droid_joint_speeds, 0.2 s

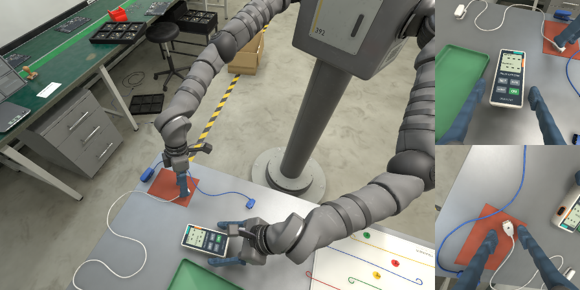R joints 73 1 -72 35 -136 82 -154, 743 -22 38, 22 18 -96, 28 93 24, 40. L joints 52 29 -45 60 -123 65 -62, 755 196 36, 47 -50 -73, -79 -61 -9, 88. Camera 807 323 696, -32 -50 -81, -78 62 -6

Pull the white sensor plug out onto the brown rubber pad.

[-0.04, 0.58, -0.09, 1.35, -0.35, 0.01, 0.84, 0.67, 0.05, 0.23, -0.02, 0.37, -0.03, 0.18, 0.18, 0.29]
